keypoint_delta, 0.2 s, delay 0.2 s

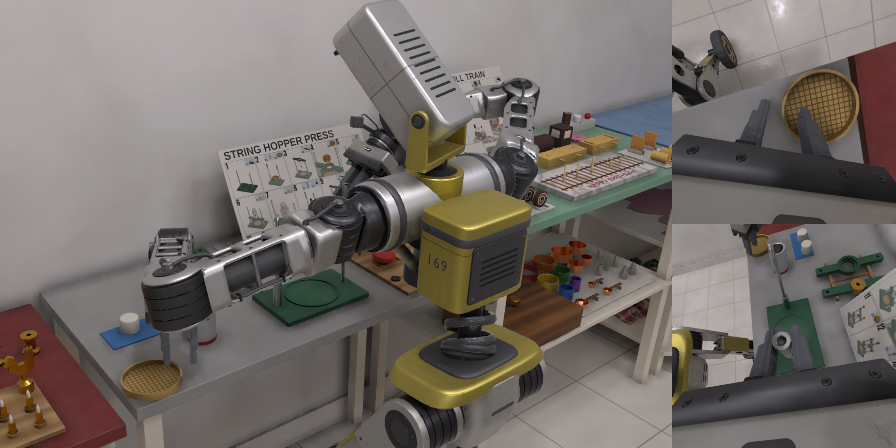R 34 623 1506, -59 67 -46, -62 0 79, 17. L -261 810 1162, 4 97 -26, -99 0 -14, 36. Base. Camera 854, 1 42 91, 100 -3 0

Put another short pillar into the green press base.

R501568500489500515510500488 L500500500 B500500500
